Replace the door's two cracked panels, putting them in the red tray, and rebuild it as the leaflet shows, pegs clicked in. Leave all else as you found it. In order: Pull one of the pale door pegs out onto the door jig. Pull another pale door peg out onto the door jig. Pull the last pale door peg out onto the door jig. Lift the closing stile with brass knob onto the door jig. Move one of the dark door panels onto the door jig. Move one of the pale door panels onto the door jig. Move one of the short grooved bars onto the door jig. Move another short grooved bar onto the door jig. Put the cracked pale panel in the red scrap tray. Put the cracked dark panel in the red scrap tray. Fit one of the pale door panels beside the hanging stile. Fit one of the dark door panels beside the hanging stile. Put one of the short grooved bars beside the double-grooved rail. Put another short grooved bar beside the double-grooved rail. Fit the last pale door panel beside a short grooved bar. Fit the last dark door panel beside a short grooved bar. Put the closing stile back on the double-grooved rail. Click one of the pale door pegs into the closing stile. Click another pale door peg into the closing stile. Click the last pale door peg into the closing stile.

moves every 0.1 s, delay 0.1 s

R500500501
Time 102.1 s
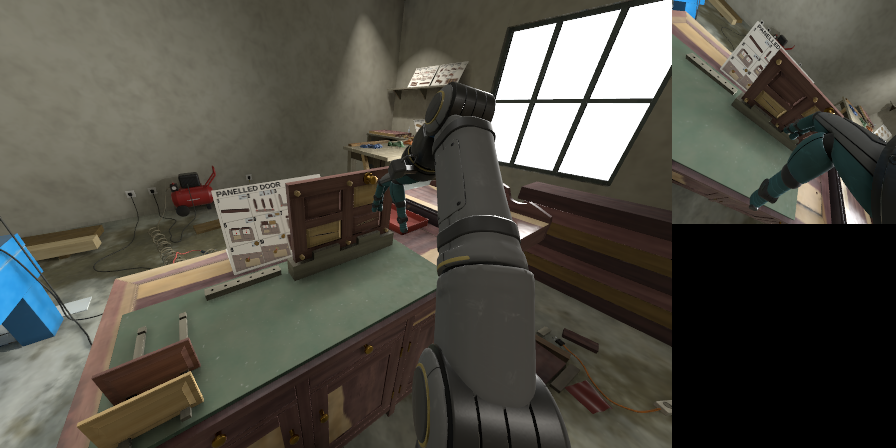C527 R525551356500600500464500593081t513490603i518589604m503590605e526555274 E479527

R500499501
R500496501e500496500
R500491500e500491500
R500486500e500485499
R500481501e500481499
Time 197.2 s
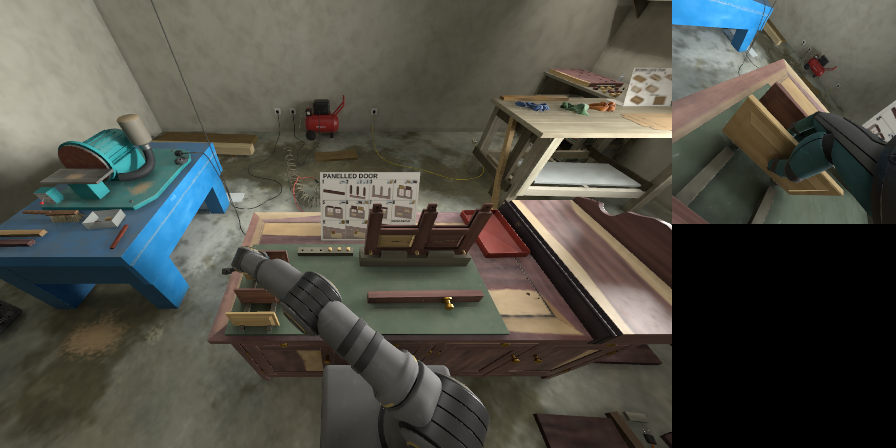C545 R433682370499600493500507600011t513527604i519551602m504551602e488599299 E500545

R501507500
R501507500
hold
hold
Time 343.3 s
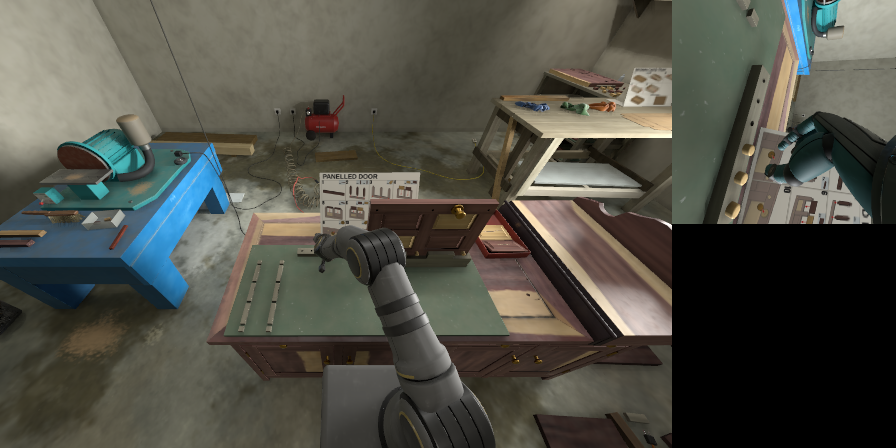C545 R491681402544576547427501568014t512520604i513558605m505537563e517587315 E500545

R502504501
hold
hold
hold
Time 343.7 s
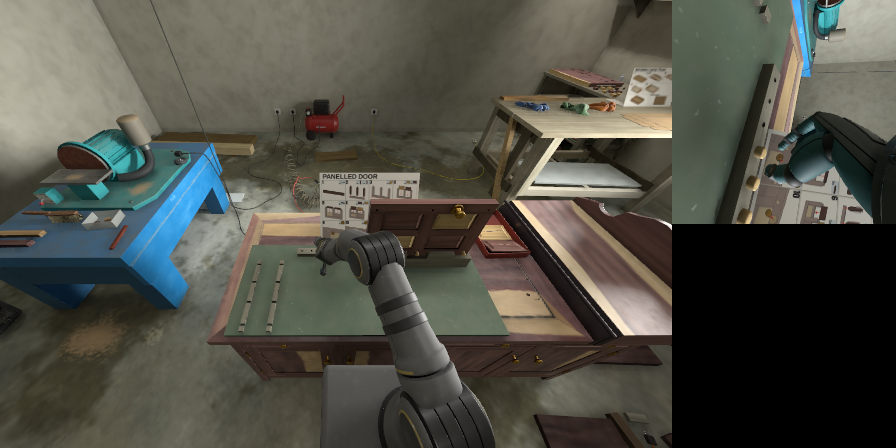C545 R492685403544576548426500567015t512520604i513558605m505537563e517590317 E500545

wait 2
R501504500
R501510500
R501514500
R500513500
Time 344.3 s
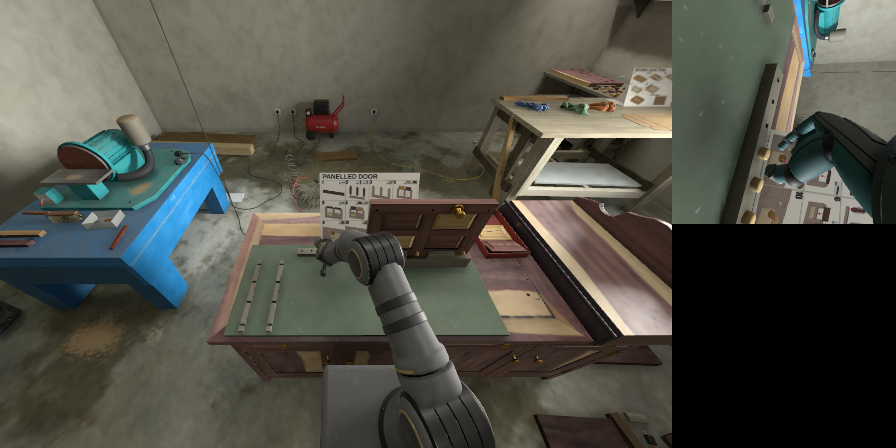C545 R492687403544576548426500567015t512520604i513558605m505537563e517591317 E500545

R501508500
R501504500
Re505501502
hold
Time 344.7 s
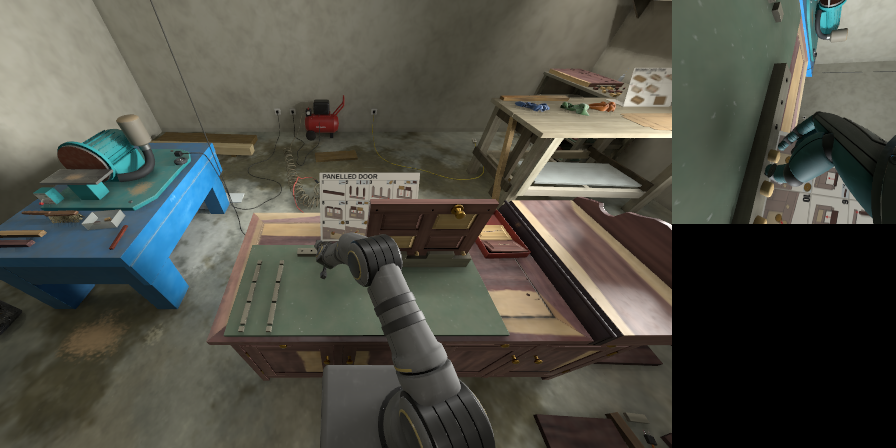C545 R492690403544576548426500567015t512520604i513558605m505537563e517594318 E500545

hold
hold
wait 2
Rt500505500i500495500
hold
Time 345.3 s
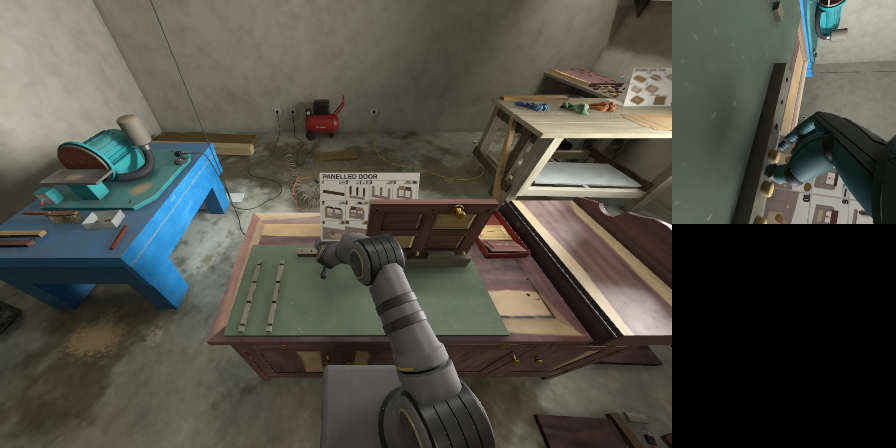C545 R492690403544576548426500567014t512520604i513558605m505537563e518594319 E500545

Rt500505500i500494500
Rt500504500i500494500
Rt500504500i501494500
Rt500504500i501494500
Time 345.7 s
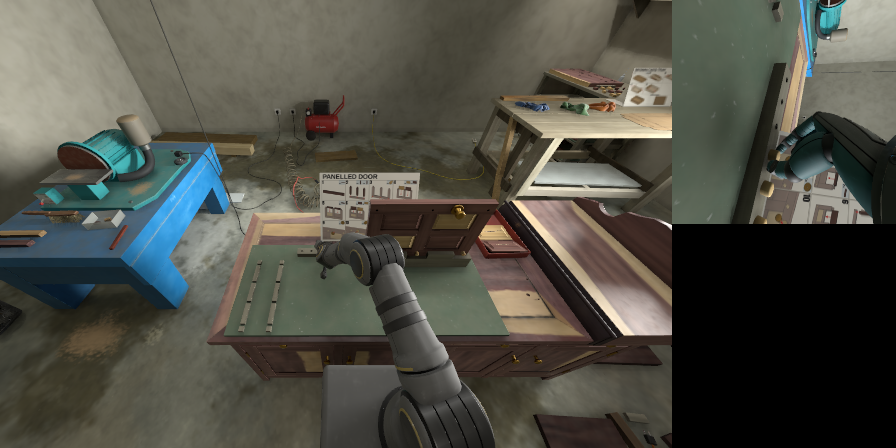C545 R492690403544576548426500567005t513526605i513551606m505537563e518594319 E500545

Rt500502499i500496499
Rt501507498i501493497m500500498
Rt501511496i502489495m500500497
Ri502490496
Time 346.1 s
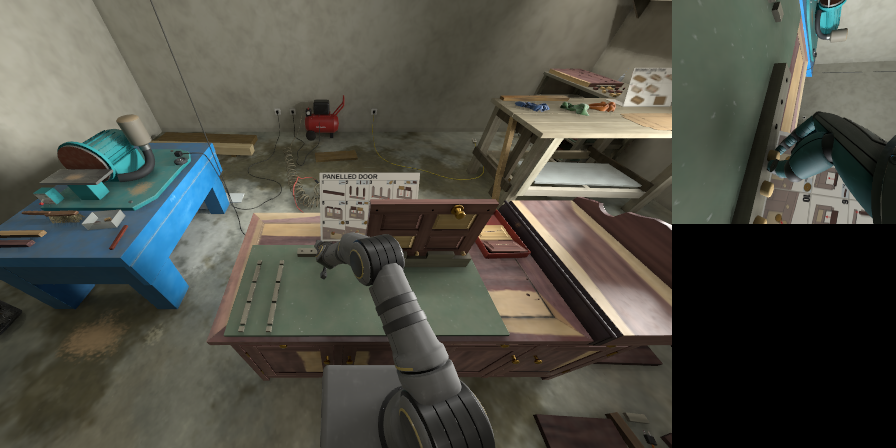C545 R492690403544576548426500567004t513526605i513549605m505537562e518594319 E500545

Rt502512497i502490497m500500497
Rt501511497
Rm500500497
Ri501489496
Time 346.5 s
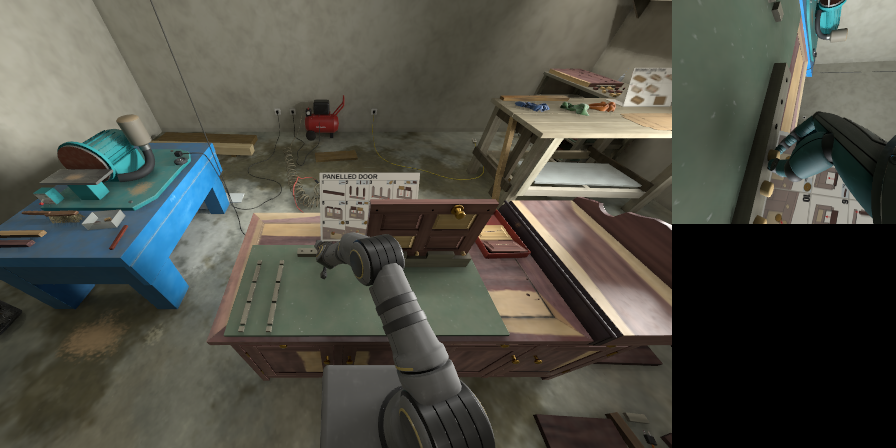C545 R492690403544576548426500567003t513527604i514549606m505537559e518594319 E500545

hold
Rm500500497
hold
hold
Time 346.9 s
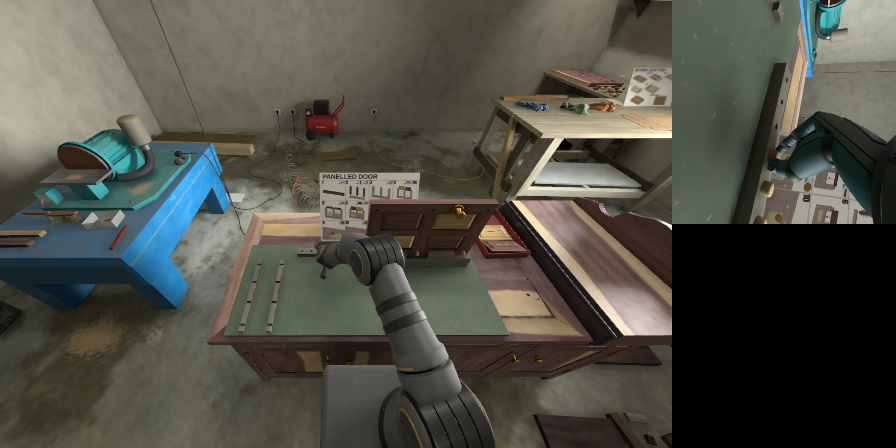C545 R492690403544576548426500567003t513527604i513549605m505537556e518594319 E500545

R501486500t502510497i502490497m500501498
R501473499500500501500t501509497i501491497
R504464495503505506500i501492497
R508464490507511511500t501508498
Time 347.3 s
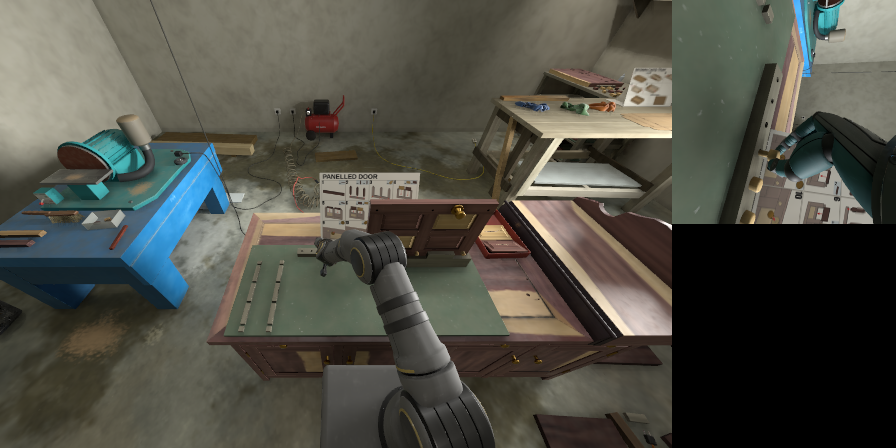C545 R492685402543577548426499567004t513527604i513549606m505538553e519591318 E500545

R512468485510517516500t501507498
R514470482513519519500i501493498
R515472481514521521500
R515473480514521522500
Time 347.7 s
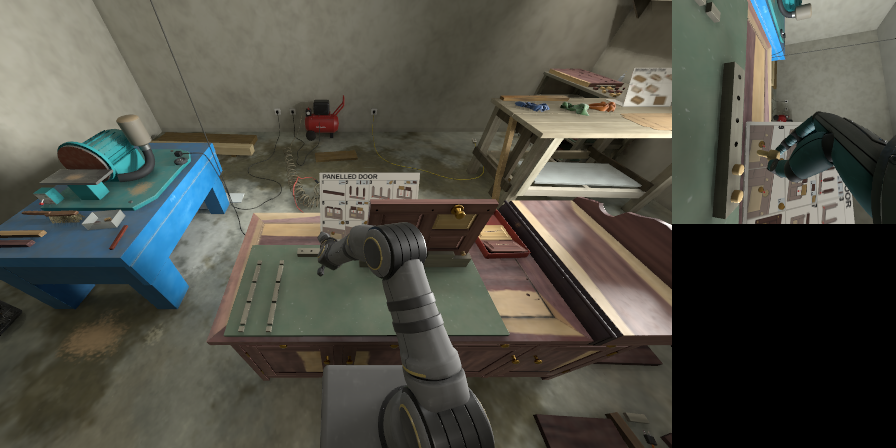C545 R495674398538578549440481578004t513527604i513549605m505538553e524581315 E500545

R515473480514522522500
R515474480514522521500m500500501
R515474481514522521500
R515474480514522521500
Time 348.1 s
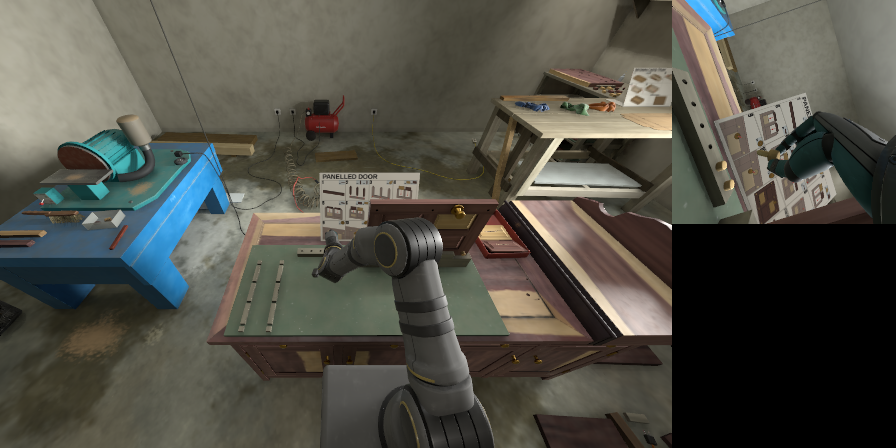C545 R500663390530578555475451584004t513527604i513550605m505538553e527575311 E500545

R515474480514522521500
R515474480514522521500e504492493
R516474482514522521500
R517474483514522521500
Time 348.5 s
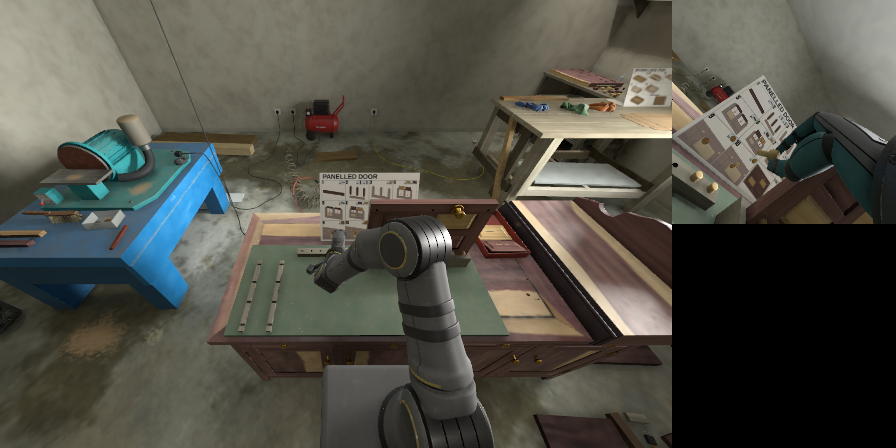C545 R505654383524575561512435575004t513527604i513550605m505538554e528571308 E500545

R519473484514522521500
R521473486514522521500
R523472489514522521500
R525472491514522521500
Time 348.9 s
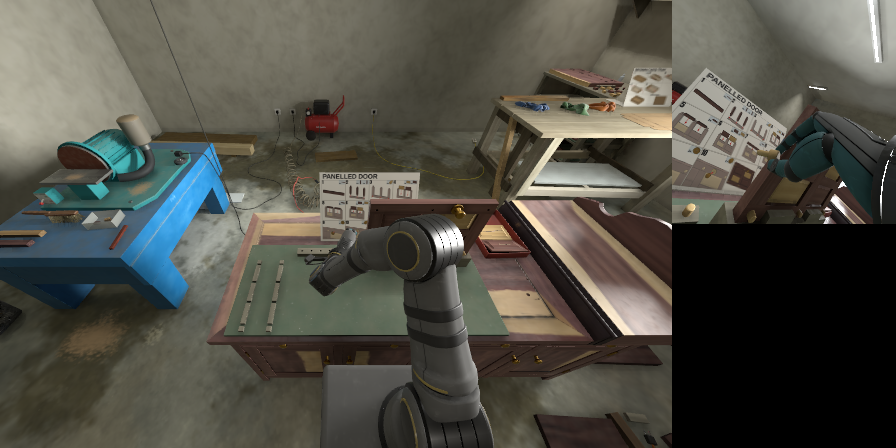C545 R512644378522570568548432555004t513527604i513550605m505538554e530567305 E500545

R528472494514523521500
R531471497514522521500
R532472499513522521500
R532473500513520520500
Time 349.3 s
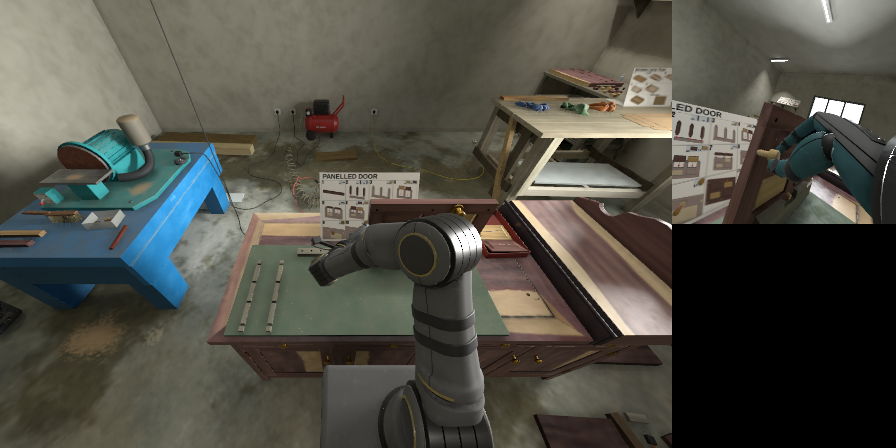C545 R522633376523564574576441527004t513527604i513550605m505538554e533563301 E500545

R527477502511517517500
R522482504508513513500
R513489508505508508500
R507494512
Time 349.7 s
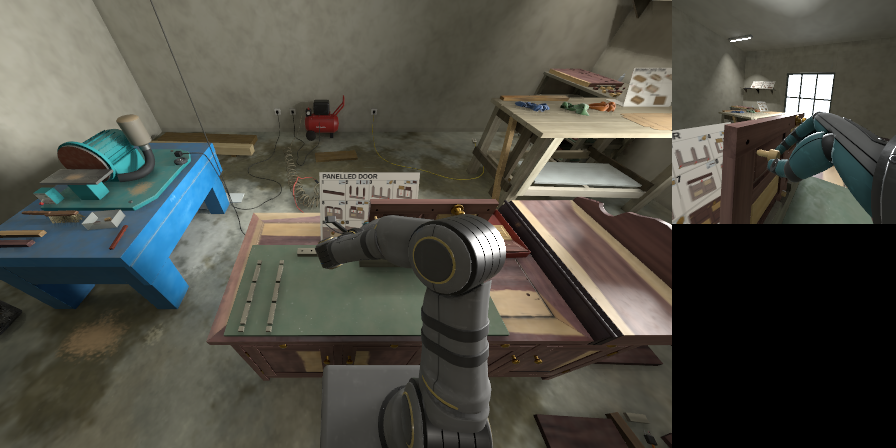C545 R530626376526559576589455505004t513527604i513550605m505538554e536559296 E500545

R503498511501502501500
hold
hold
hold
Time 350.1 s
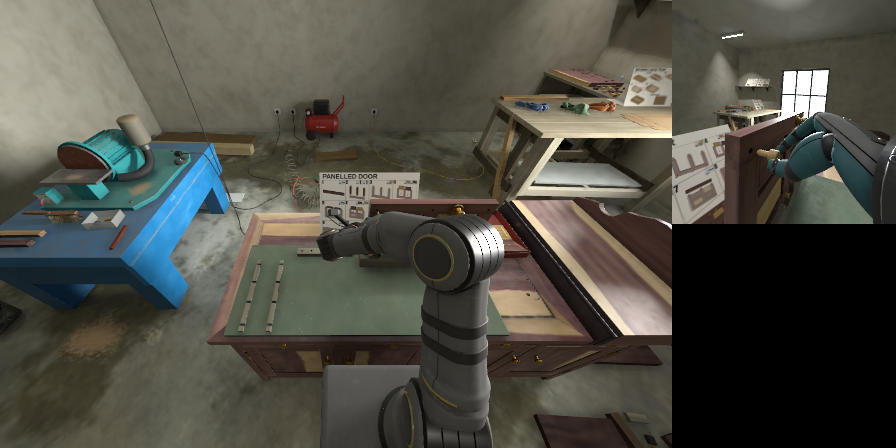C545 R532624379527558577591458500004t513527604i513550605m505538554e536560297 E500545

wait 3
R500500503
R499500507500501500500
R499500510
R499499510
R500499510
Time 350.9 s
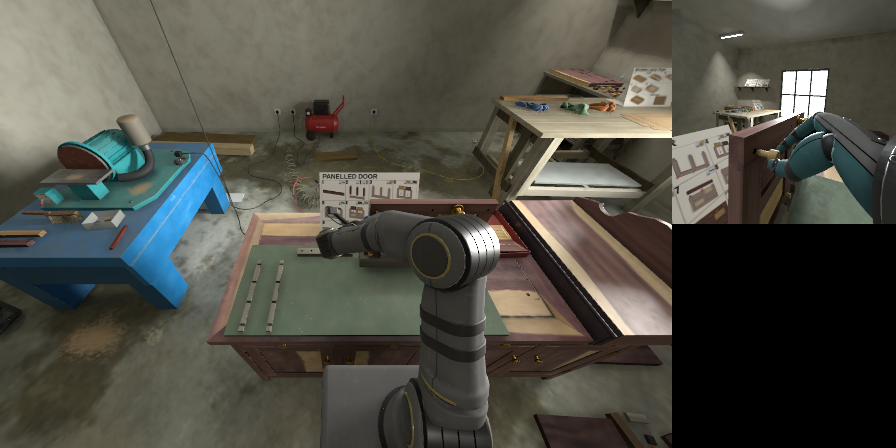C545 R531624381527558576591458499004t513527604i513550605m505538554e536561298 E500545

R500499510
R501500507
hold
R501500501
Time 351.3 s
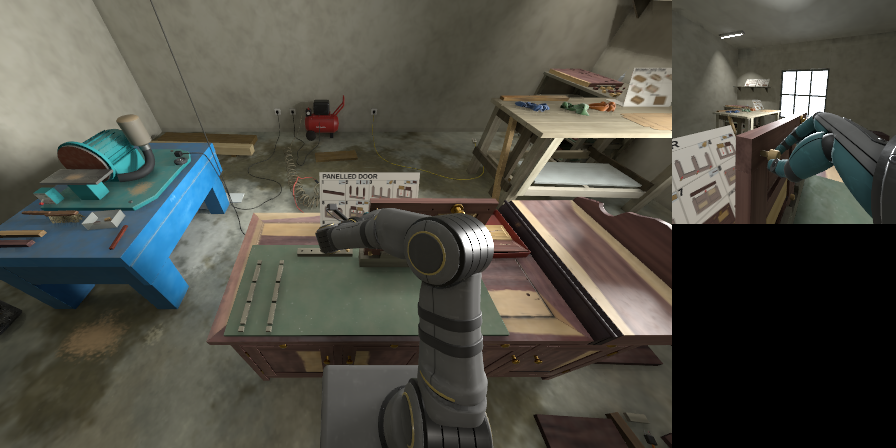C545 R531624385528558576591458499004t513527604i513550606m505538554e536562300 E500545

hold
hold
Rt502513496i502487495m500499501
Rt503522491i504479490
Rt503526488i505475487m500500499
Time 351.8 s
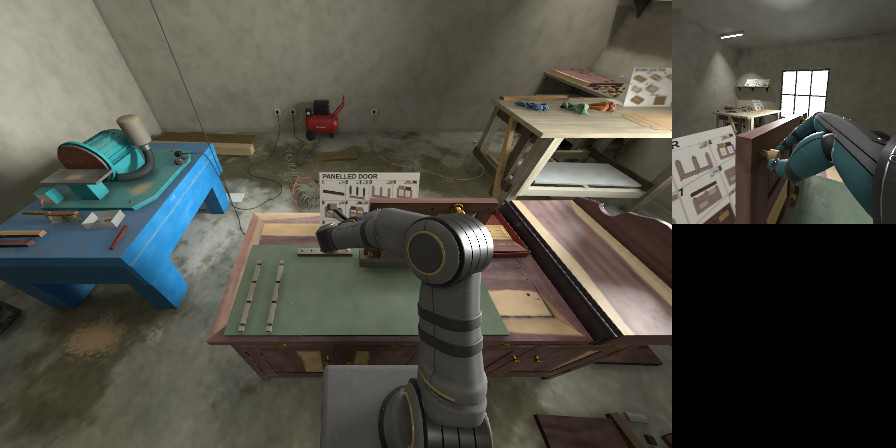C545 R531624385527558576591458499003t513527604i513549605m505537554e536562300 E500545

R500500501
R500500504t503525489
R500500507i505475487
R501500510
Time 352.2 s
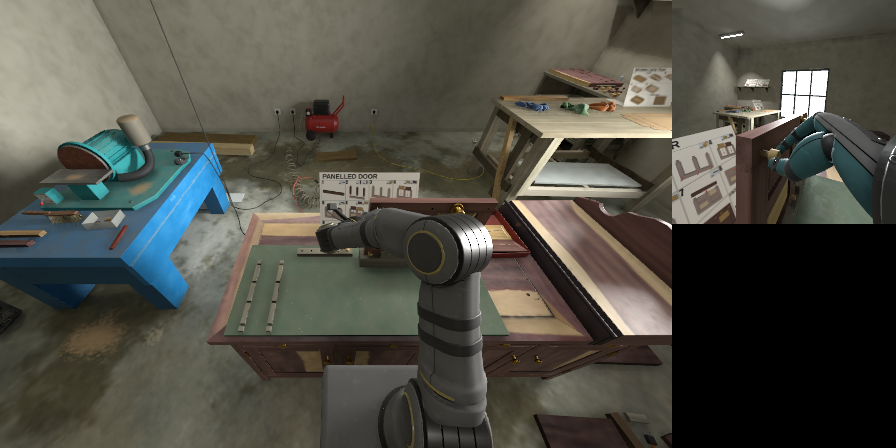C545 R531624385528558576591458499002t513528604i513549605m505538553e536562301 E500545

R501500511
R501500512
R500500511
R500500511
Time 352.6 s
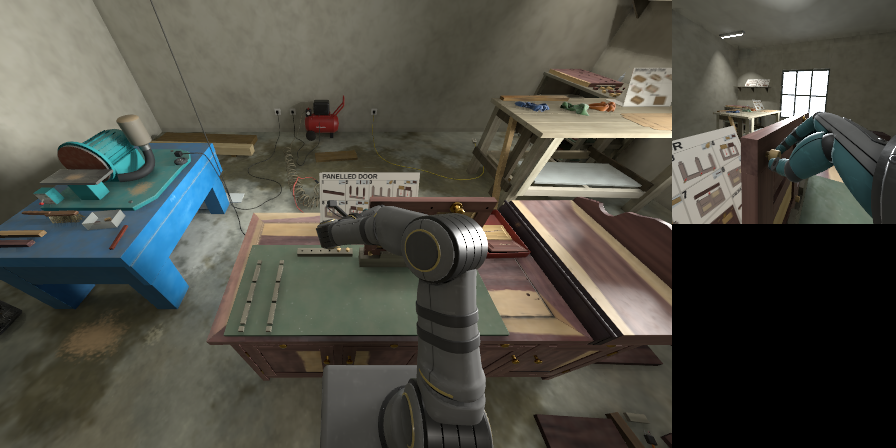C545 R531624388528558576591458499002t513528604i513549605m505538553e536564302 E500545

R500501512
R500501511
Re503504505
hold
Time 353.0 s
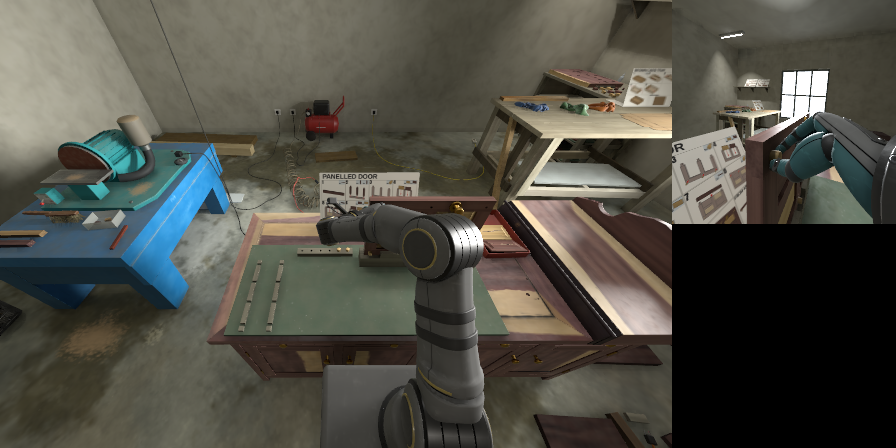C544 R531624391528558576591458499002t511528604i513549605m505538553e535565304 E500545

Rt507525489
hold
R500501502500500500500
hold
hold
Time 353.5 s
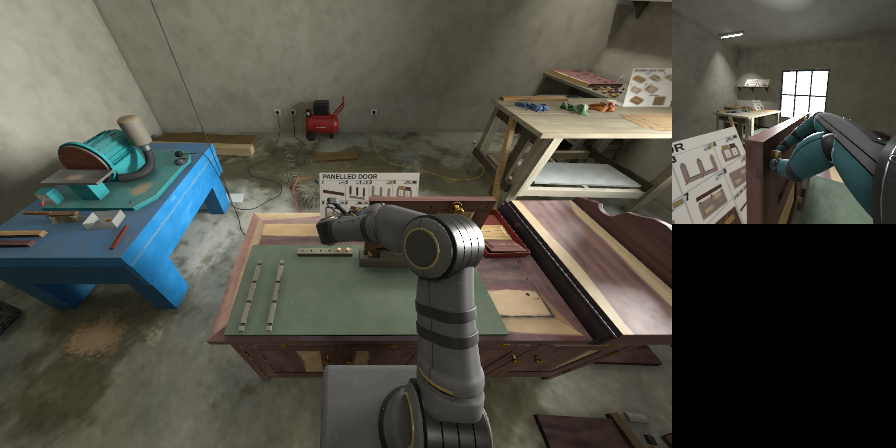C544 R531624391528558576591458499002t511528604i513549605m505538553e536566305 E500545

hold
R501500501500500500500
hold
hold
hold
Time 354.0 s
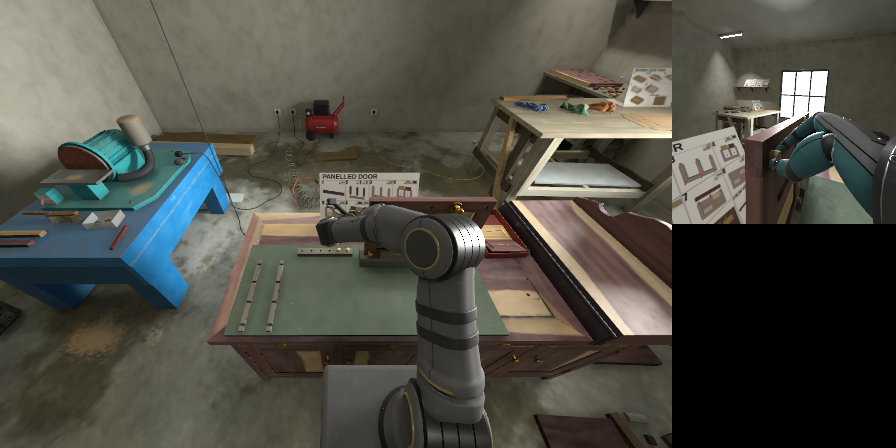C545 R531624390529558576591458498002t512528604i513549605m505538553e536565304 E500545

R501500501
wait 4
Rt504515495i503486495
Rt500501500i500499500
Rt500499500i500501500
Rt500499500i499501500
Rt500498499i499501499
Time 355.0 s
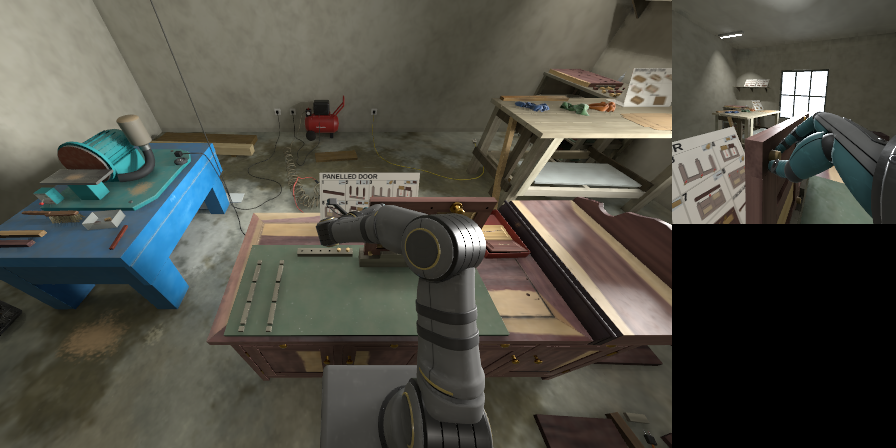C545 R531624390529558576591458498005t512526604i514551606m505538553e536565304 E500545

Rt500498500i499502500
Rt501493500i500508500m500499502
Rt501495500i500509500m500500504
Rt502495501i500509500m500500503
